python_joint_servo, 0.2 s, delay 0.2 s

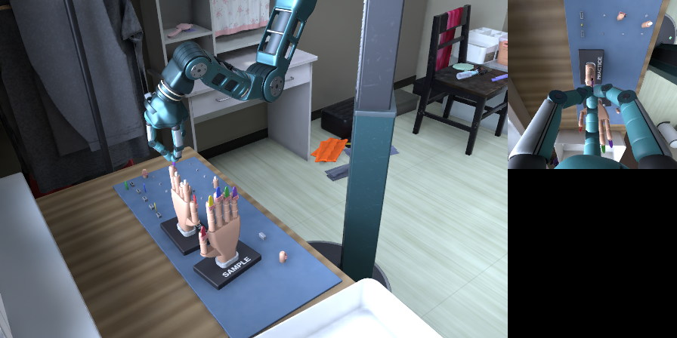R joints -60 28 97 -26 -94 -146, 361 389 237, 0 0 -100, -96 -29 0, 0, tips 0 -7 152, 8 5 152, -5 3 151. Torso joints 794. Base. Camera -41 1267 783, 19 -82 -53, -98 -20 -4
arm.servo_j([-1.047, 0.493, 1.698, -0.459, -1.637, -2.549])
arm.gripper.move(0.000)
arm.move_thumb(0.000, -0.007, 0.152)
arm.move_index(0.008, 0.005, 0.152)
arm.move_middle(-0.005, 0.003, 0.151)
torso.move(0.794)
base.move(0.000, 0.000, 0.000)

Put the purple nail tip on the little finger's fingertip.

arm.servo_j([-1.046, 0.488, 1.685, -0.457, -1.618, -2.543])
arm.move_thumb(0.001, 0.000, 0.148)
arm.move_index(0.001, -0.001, 0.148)
arm.move_middle(-0.002, 0.002, 0.149)
